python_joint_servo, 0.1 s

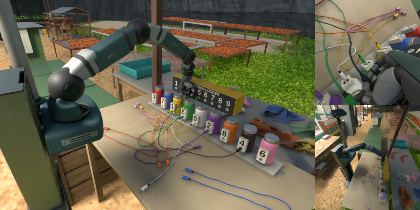R joints -11 58 62 54 -97, 700 87 1072, 27 -56 -79, -18 77 -61, 0, tips 18 36 105, 19 58 107, 6 41 64. Torso joints 820. Base. Camera 5 -672 1540, 46 76 -46, 85 -52 0
arm.servo_j([-0.190, 1.012, 1.087, 0.937, -1.698])
arm.gripper.move(0.000)
arm.move_thumb(0.018, 0.036, 0.105)
arm.move_index(0.019, 0.058, 0.107)
arm.move_middle(0.006, 0.041, 0.064)
torso.move(0.820)
base.move(0.000, 0.000, 0.000)

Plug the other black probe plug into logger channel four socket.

arm.servo_j([-0.188, 1.048, 1.015, 0.971, -1.700])
arm.move_thumb(0.020, 0.057, 0.092)
arm.move_index(0.023, 0.039, 0.095)
arm.move_middle(0.005, 0.041, 0.064)
